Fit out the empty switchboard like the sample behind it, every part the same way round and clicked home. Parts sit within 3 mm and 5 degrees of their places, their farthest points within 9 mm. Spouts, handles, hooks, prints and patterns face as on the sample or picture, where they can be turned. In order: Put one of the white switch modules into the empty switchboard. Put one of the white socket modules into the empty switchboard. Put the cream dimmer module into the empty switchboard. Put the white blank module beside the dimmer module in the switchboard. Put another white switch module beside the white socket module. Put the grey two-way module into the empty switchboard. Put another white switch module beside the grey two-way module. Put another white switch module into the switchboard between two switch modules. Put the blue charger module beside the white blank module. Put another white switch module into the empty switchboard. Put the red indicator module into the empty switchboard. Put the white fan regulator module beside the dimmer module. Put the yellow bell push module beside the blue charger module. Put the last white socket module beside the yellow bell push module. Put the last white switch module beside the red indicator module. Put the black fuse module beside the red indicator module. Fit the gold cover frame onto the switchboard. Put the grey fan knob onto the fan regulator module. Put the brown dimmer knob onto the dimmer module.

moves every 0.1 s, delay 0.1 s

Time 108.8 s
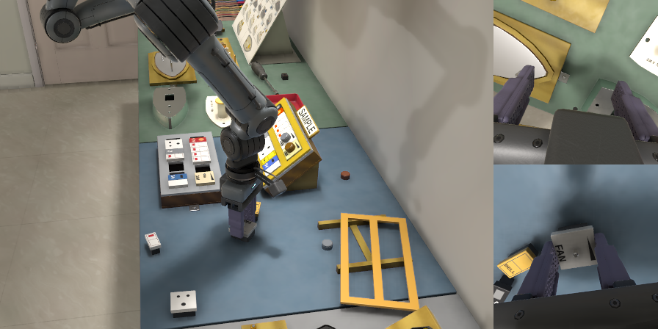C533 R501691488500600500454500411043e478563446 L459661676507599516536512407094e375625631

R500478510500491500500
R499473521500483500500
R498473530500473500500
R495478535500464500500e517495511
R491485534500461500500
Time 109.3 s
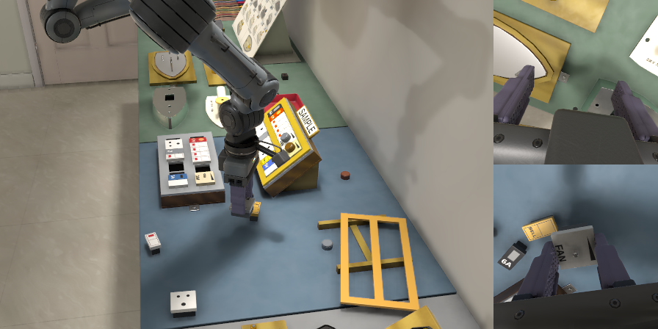C533 R500679496500600500479500402043e478559445 L459661676507599516536512407094e375625631

R488490531500460500500
R484494529500459501500
R483497528500458500500
R484498527500459500500e520504520
R482499526500459500500e521503522
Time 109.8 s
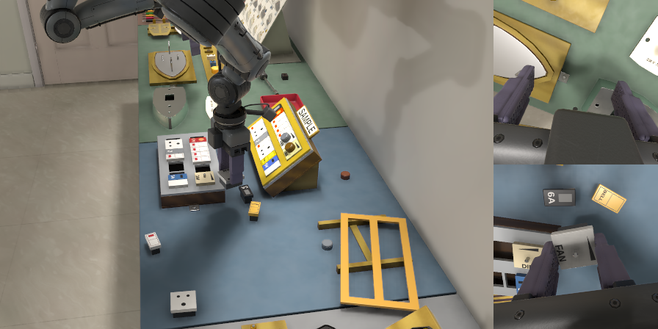C533 R493674514500600500555500417043e488560453 L459661676507599516536512407094e375625631

R482499526500459500500
R481500527500459500500
R480501528500461501500
R481503528500464501500
R483505525501471500500e510518525
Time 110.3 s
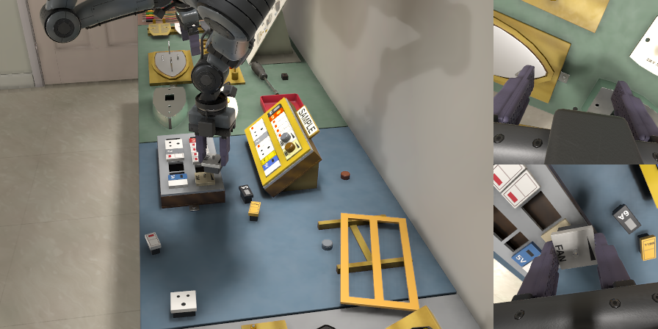C533 R483674529500600500598500481043e500564468 L459661676506599516536512407094e375625631

R486508520501479500500e505519520
R490509512500488500500
R497509506500495500500
R499506502
R500502500500500500500
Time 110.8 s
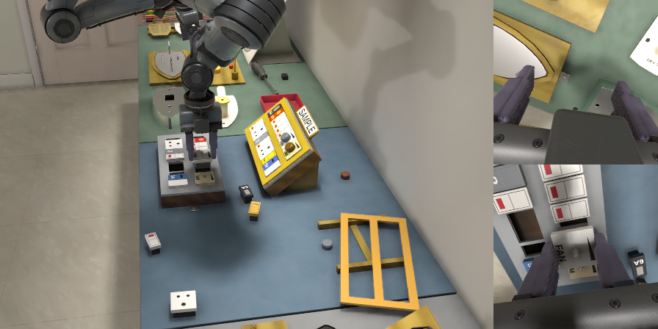C533 R476678538500600500599500516043e504571478 L459661676507599516536512407094e375626631

hold
hold
R500502499
R500505499
R500507499
R500508500
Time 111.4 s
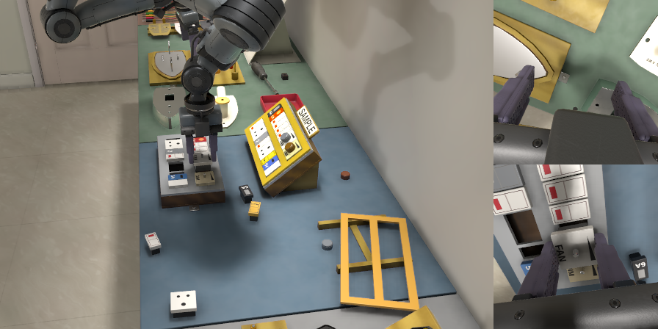C533 R476680538500600500599500516043e504572478 L459661676507599516536512407094e375626631

R500510500
R500511500
R500511500
R499510500
R499508499
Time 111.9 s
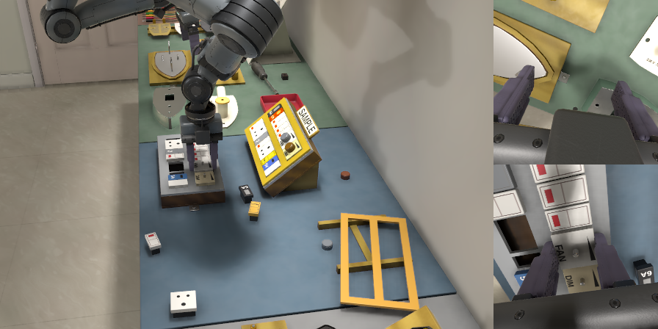C533 R476685538500600500599500516043e503575479 L459661676507599516536512407094e375626631

R498508499
hold
hold
R499505499
R500503499500500500510
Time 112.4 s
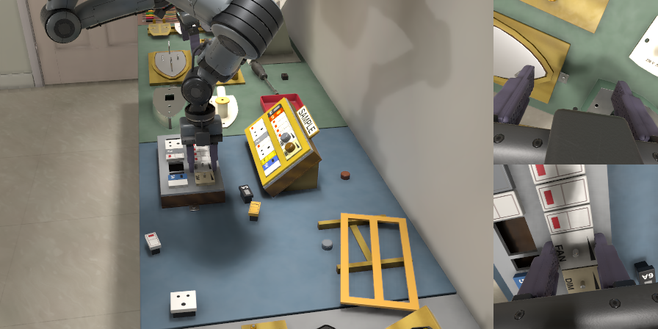C533 R476686538500600500599500516043e503576479 L459661676507599516536512407094e375626631

R500502500
hold
hold
hold
hold
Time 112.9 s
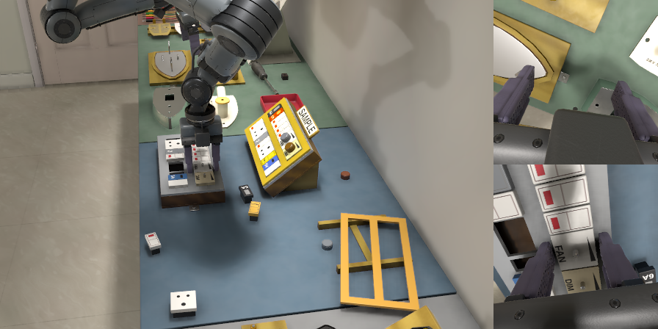C533 R476686538500600500599500516053e503576479 L459661676507599516536512407094e375626631

R500494499
R501488498500501500509
R508483493500509500500
R515482486500518500500
R522486480500529500500
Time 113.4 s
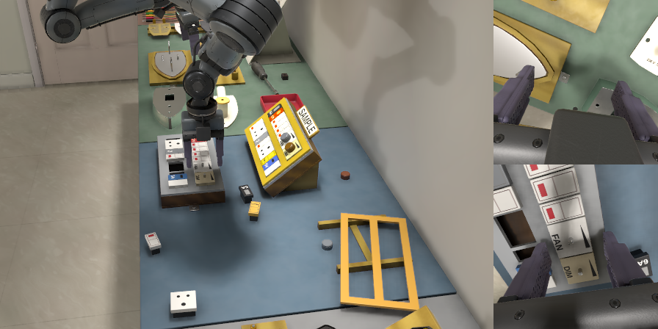C533 R479680536500600500600500506062e503573476 L459661676507599516536512407094e375626631

R524493477500536500500
R524497478500539500500e486489475
R523499479500541500500e487491479
R522500480500541500500e487494482
R521501479500540500500e487495483
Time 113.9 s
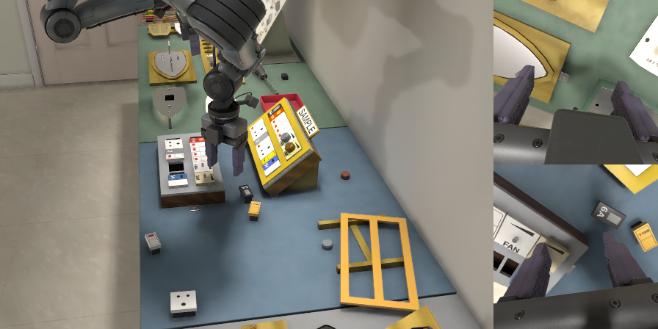C533 R492677523500600500579500439062e495566462 L459661676507599516536512407094e375626631

R521502479500540500500e488496486
R521502479500540500500
R521503478500538500500
R520506477500535500500
R517509479500529500500
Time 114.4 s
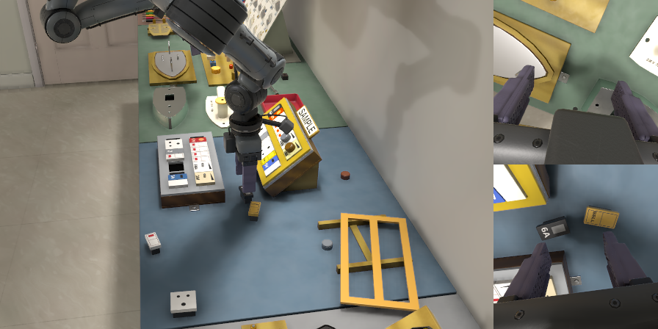C533 R503679511500600500515500401062e488564454 L459661676507599516536512407094e375626631

R513511482500521500500
R507511487499513500500
R504509493499506500500
R502505498500502500500
hold
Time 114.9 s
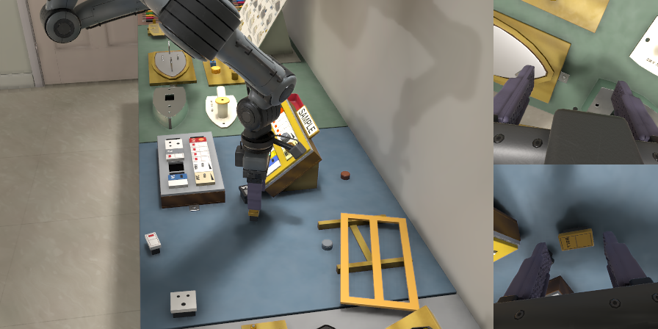C533 R509684504499600500485500401062e486566452 L459661676507599516536512407094e375626631

hold
hold
R500506500
R499512500
R499514500
R500514500
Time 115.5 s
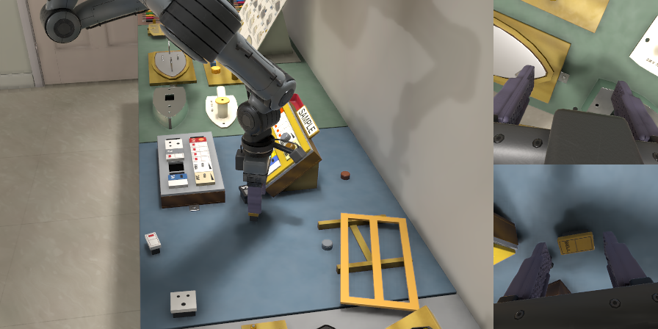C533 R509687504499600500485500401062e486567453 L459661676507599516536512407094e375626631

R500510500
R500505500
hold
hold
R500500500500500499469
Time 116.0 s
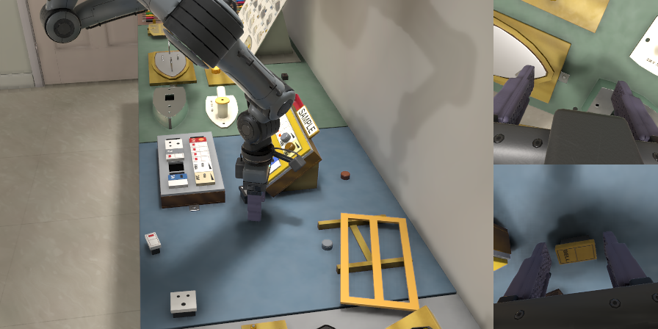C533 R509691504499600500485500401062e487569455 L459661676507599516536512407094e375626631

hold
hold
hold
hold
hold
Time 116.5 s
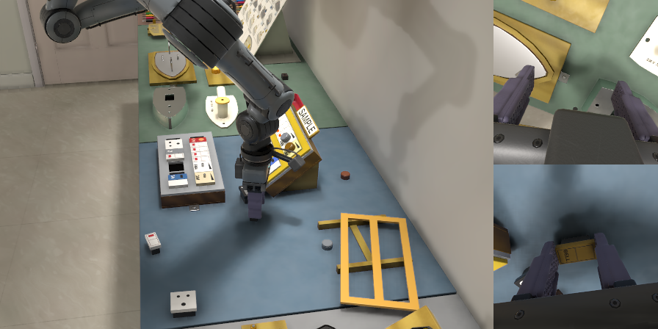C533 R509691504500600500485500401043e487569454 L459661676507599516536512407094e375626631

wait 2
R500494500
R499487501e501490497
R497478505500496500500e501488497
R494471511500490500500
R484471518500481501500
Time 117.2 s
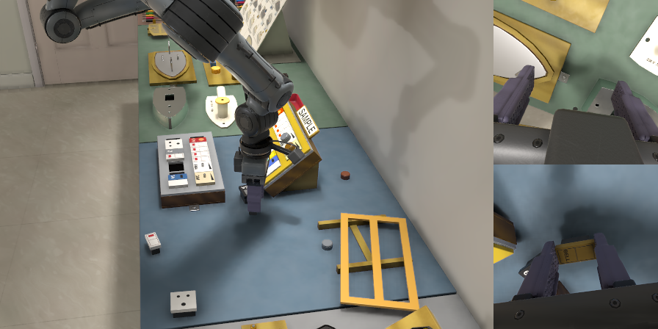C533 R508687504500600500486500401043e487566453 L459661676507599516536512407094e375626631

R475475523500472501500
R471484523500466500500
R469492520500464500500
R469496518500463500500
R470498517500462500500e510504511
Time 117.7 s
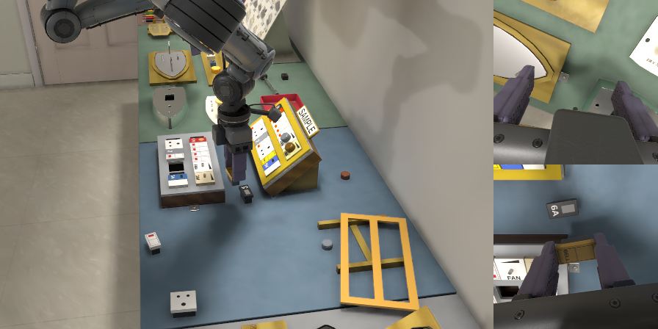C533 R495674516500600500541500409043e488564454 L459661676507599516536512407094e375626631

R470499516500462501500e512504513
R471499515500462501500e511506514
R470500515500462500500e511509516
R468501516500463500500e513512520
R469502516500466500500e514513522
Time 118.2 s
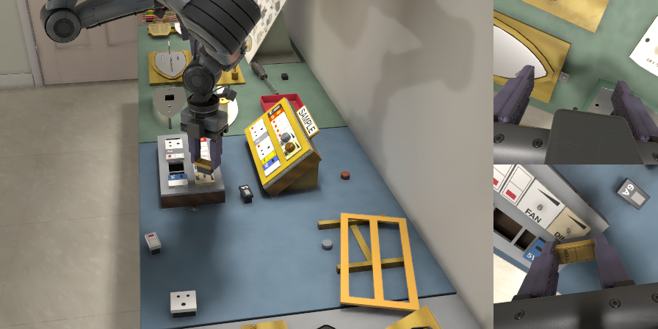C533 R480673524500600500589500454043e494567461 L459661676507599516536512407094e375625631

R470503516500469500500e514515525
R474505514500476501500e511515524
R479508511500483501500e507515520
R487510506500490500500e503512512
R494509502500496500500e500507505
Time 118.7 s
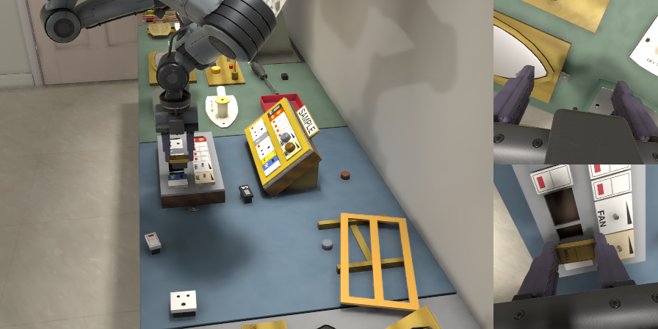C533 R463676533499600500599501513043e500575474 L459661676507599516536512407094e375626631

R499505500
hold
hold
hold
R500503500
R501506500
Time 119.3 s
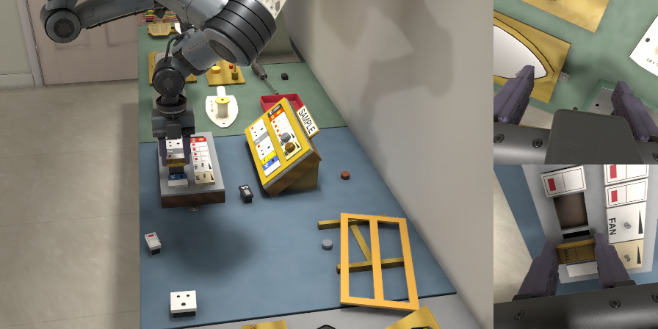C533 R461678533499600500599501516043e500577475 L459661676507599516536512407094e375625631

R500507500
R500508500
R500510500
R500511500
R500511499
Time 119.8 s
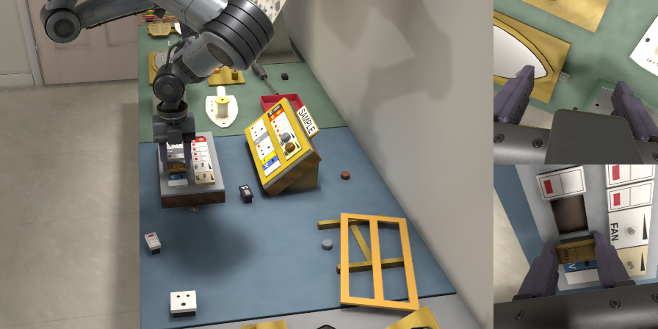C533 R461683533499600500599500516043e499579475 L459661676507599516536512407094e375625631

R499511499e494508496
R499510499e492509493
R498508499500500500500e492508494
R498508499
hold
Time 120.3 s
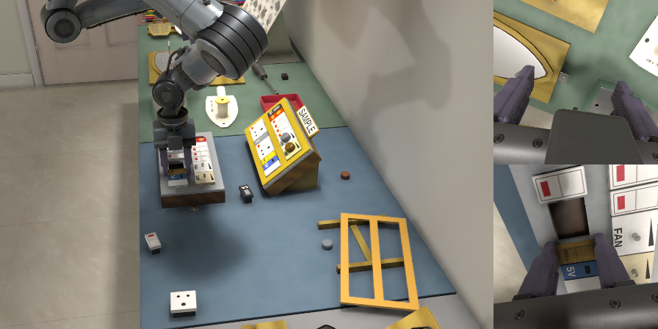C533 R461686533500600500599500516043e497582474 L459661676507599516536512407094e375625631

hold
R499505499
R500503499500500500510
R500502499
hold
hold
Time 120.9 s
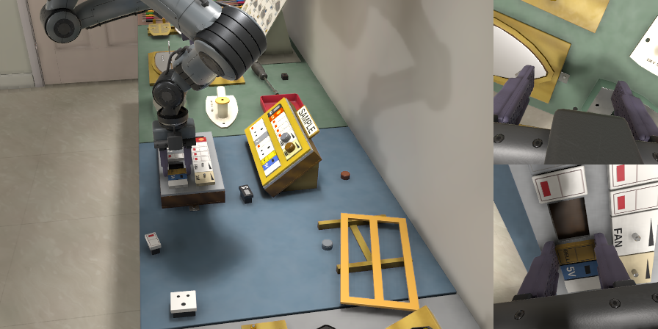C533 R461686533500600500599500516045e496582473 L459661676507599516536512407094e375626631

hold
hold
R500495500
R500490498500501500509
R502488486500505500500
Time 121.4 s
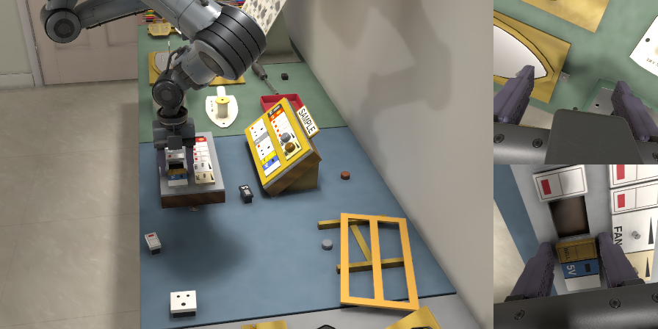C533 R461685533500600500599500516053e496582473 L459661676507599516536512407094e375626631

R504489471500509500500
R505493457500515500500
R506498449500521500500
R506500446500525500500e445471445
R507501445500526500500
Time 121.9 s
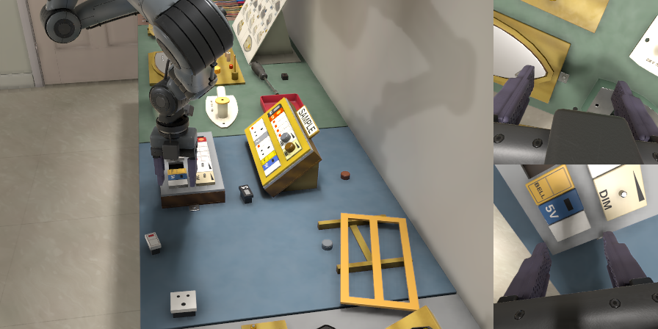C533 R464681512500600500599500488062e483571452 L459661676507599516536512407094e375626630

R507501445500528500500
R508501447500529500500
R508502447500529500500
R507502447500529500500
R506501447500529499500
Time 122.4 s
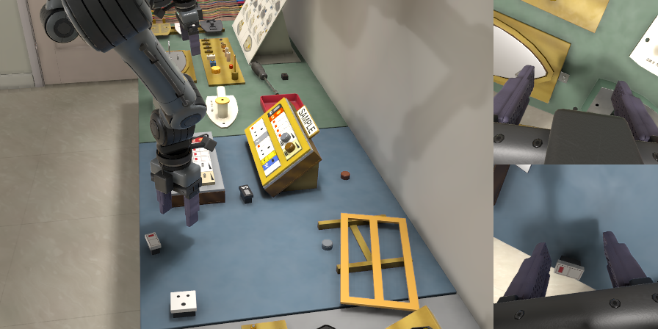C533 R468682482499600500578501438062e458555434 L459661676507599516536512407094e375625630

R507501447500529499500
R507502446500528500500
R507502447500526500500e483490497
R507501449499524500500e486494497
R506501453499520500500e491497498
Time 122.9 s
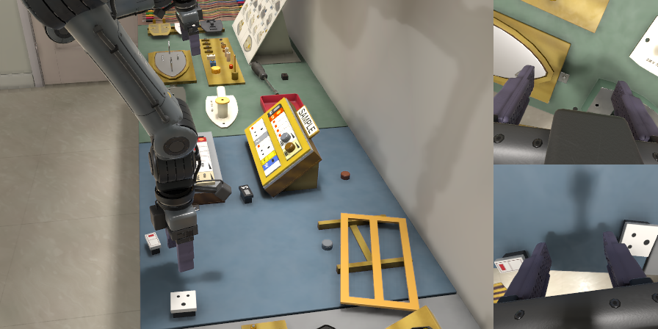C533 R471682455500600501539501408062e445546430 L459661676507599516536512407094e375626631

R505502461500515500500e496499498
R504503470500511500500
R503503480500506500500
R502503489500503500500
R501502495
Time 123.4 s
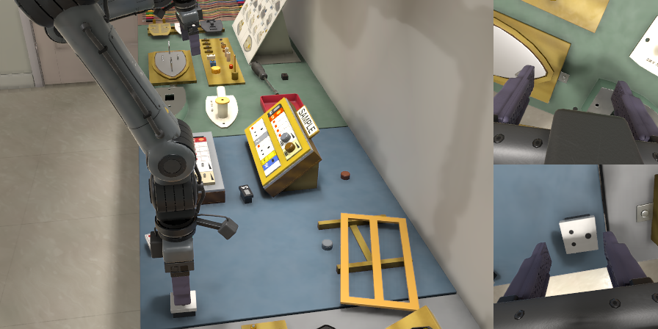C533 R474683435500600501513501401062e443545430 L459661676507599516536512407094e375626631

R500501499
hold
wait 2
R500506500
R500512500
R500514501
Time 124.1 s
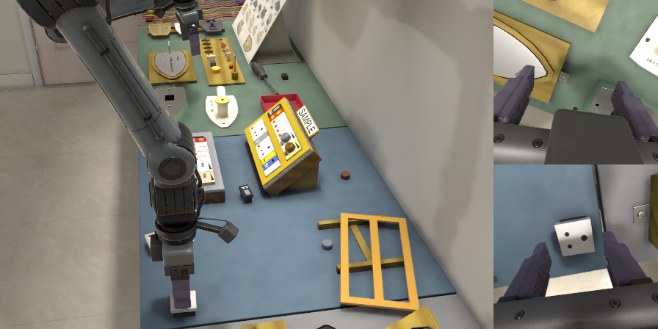C533 R474685434500600500512500401062e444546430 L459661676507599516536512407094e375626631

R500514500
R500510500
R500505500
hold
hold
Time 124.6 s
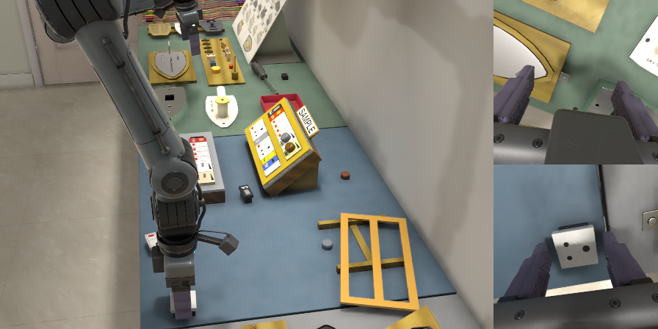C533 R474691434500600500512500401062e449550431 L459661676507599516536512407094e375626631

R500500500500500500469
hold
hold
hold
hold
hold
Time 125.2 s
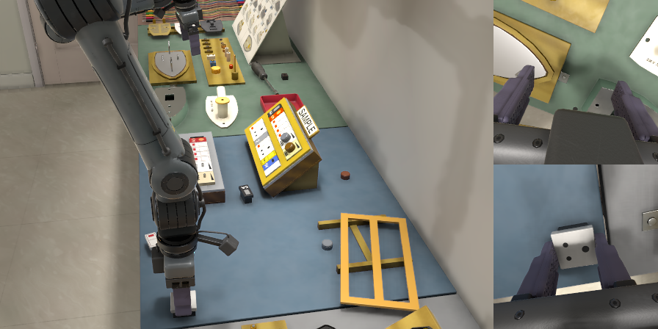C533 R474691434500600500512500401043e449550431 L459661676507599516536512407094e375626631

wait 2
R500494501
R499488504500499500500
R497485516500495500500
R496485532500490500500
R495488547500484500500
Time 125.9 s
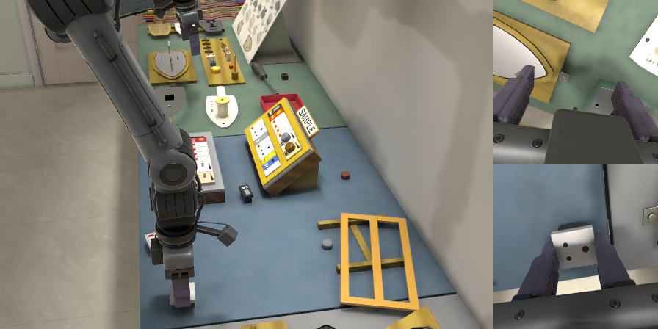C533 R474687437500600500516500401043e446547431 L459661676507599516536512407094e375626631

R493491556500479500500
R491493558500476500500
R492494558500474500500
R492494559500472501500
R493493558500471501500
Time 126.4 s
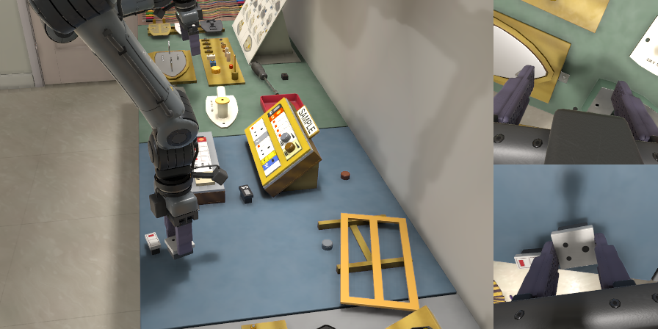C533 R470681467500600500554500416043e448548431 L459661676507599516536512407094e375626631

R493494557501471500500
R492494557501471500500
R492494557500471500500
R493494558500471500500e547532528
R493494558500472500500e554534539
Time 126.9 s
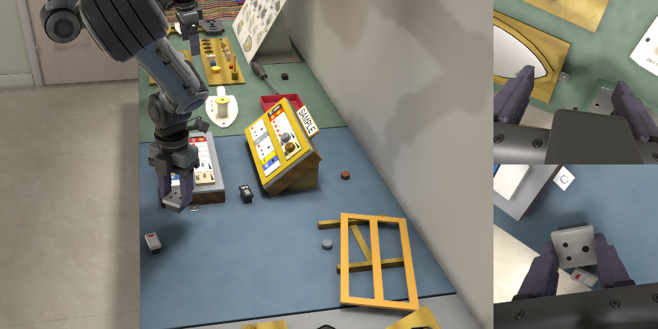C533 R465678499500600500591500458043e465561438 L459661676507599516536512407094e375626631

R493493558500473500500
R492494557500476501500
R493496553500480500500
R495501544500485500500
R495505533500489500500
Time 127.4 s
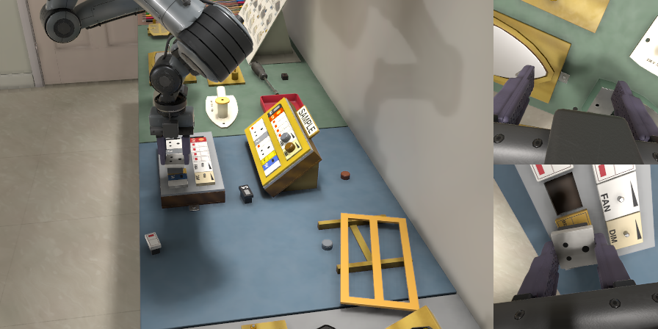C533 R461675531500600500600500506043e493580467 L459661676507599516536513407094e375626631

R496508519500494500500
R498509508500498500500
R500506501
hold
hold
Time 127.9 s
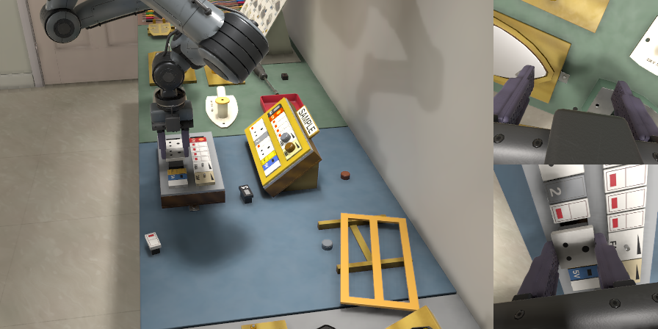C533 R460678541500600500599500517043e497587480 L459661676507599516536512407094e375626631

hold
R500503500
R500506499
R500507499
R500508500
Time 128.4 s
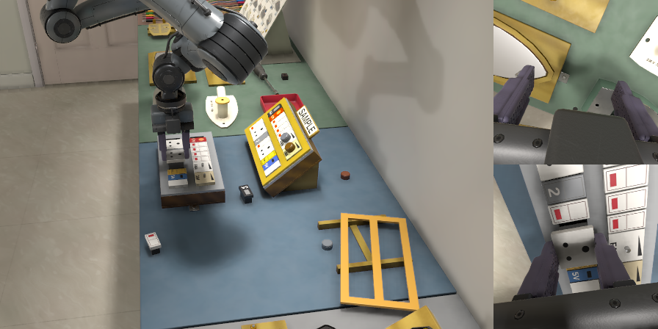C533 R460680541500600500599500517043e497587479 L459661676507599516536512407094e375626631

R500510500
R500511500
R500511499
R500510499
R499508499
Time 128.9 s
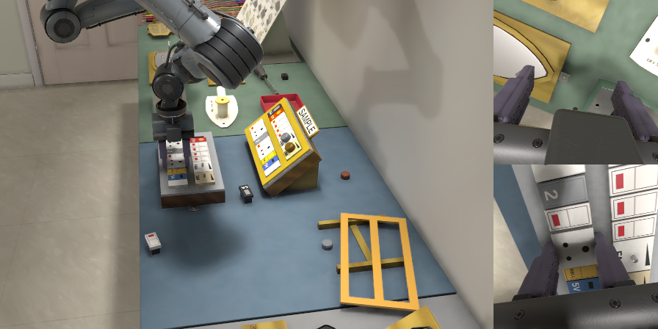C533 R460685541500600501599500517043e495589478 L459661676507599516536512407094e375626631

R499508498
hold
hold
hold
R499505499
R500503499500500500510
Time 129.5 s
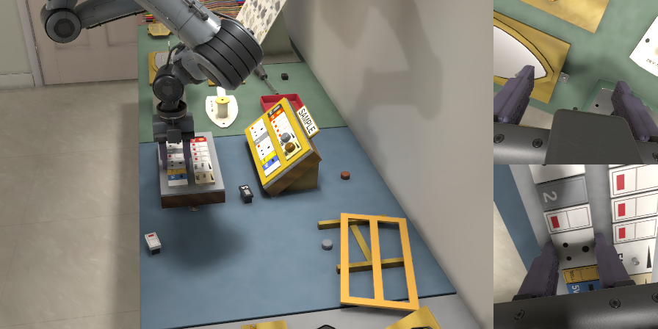C533 R460686541500600500599500516043e495589478 L459661676507599516536512407094e375625631

R500502499
hold
hold
hold
hold
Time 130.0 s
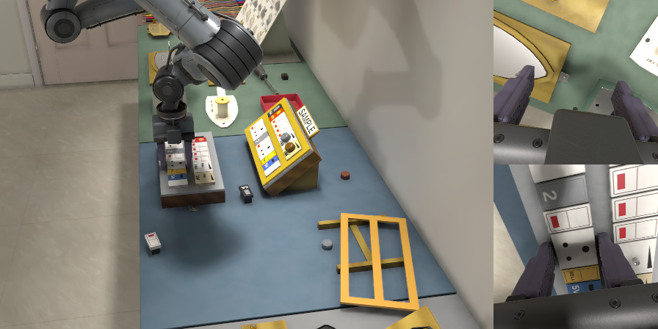C533 R460686541500600500599500516053e495589478 L459661676507599516536512407094e375626631

hold
hold
R500494500
R500487498500501500509e505493500
R500483486500506500500
R498483471500513500500
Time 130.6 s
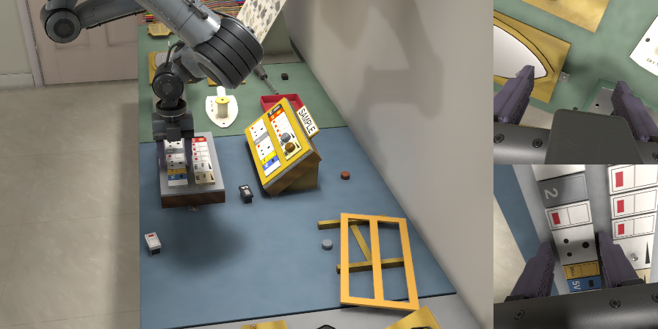C533 R460684540500600500599500516053e496588478 L459661676507599516536512407094e375626631

R496490456500522500500
R496499447500530500500
R496503446500534500500
R495504447500536500500
R496504449500536500500
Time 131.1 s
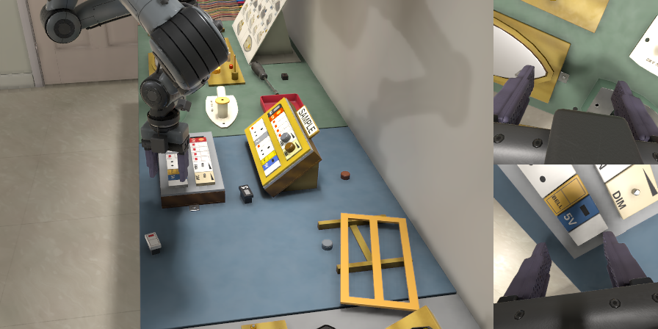C533 R458679516500600500595500470062e479574450 L459661676507599516536512407094e375626630

R497504449500535500500
R497505449500533500500
R497505451500530500500
R497504458500524500500
R497504467500517500500
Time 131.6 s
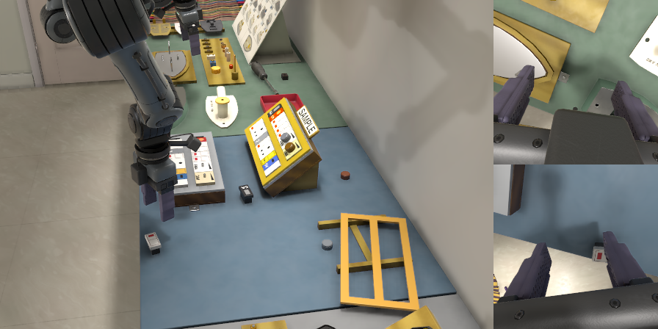C533 R456682488500600500557500418062e456556434 L459661676507599516536512407094e375626631

R499505478500511500500
R499504488500505500500
R500502495500502500500
hold
hold
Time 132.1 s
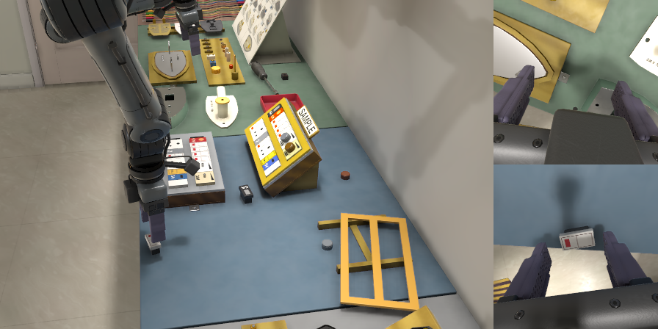C533 R455684477499600500540500408062e451551432 L459661676507599516536512407094e375626631

hold
R500506500
R500513500
R500515500
R500514500
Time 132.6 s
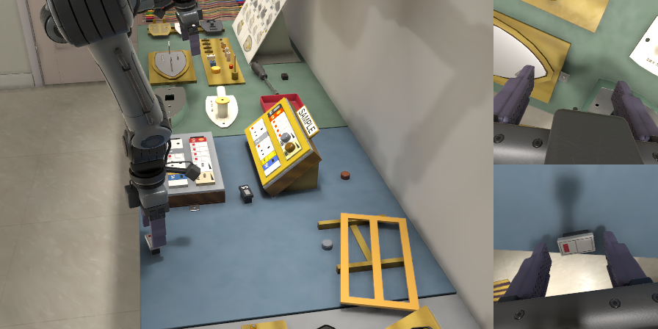C533 R456687477500600500540500408062e453553432 L459661676507599516536512407094e375626631

R500510500
R500505500
hold
hold
R500500500500500500469
hold
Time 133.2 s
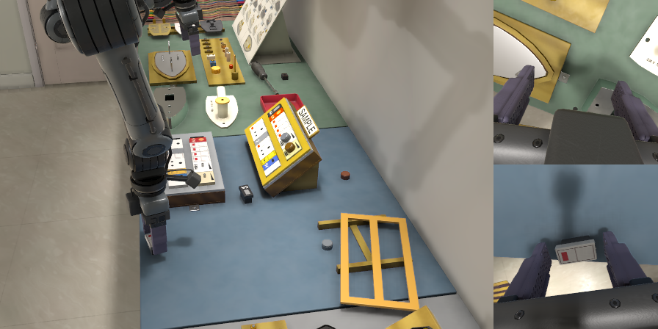C533 R456691477499600500540500408062e455557434 L459661676507599516536512407094e375626631

hold
hold
hold
hold
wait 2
R500495500
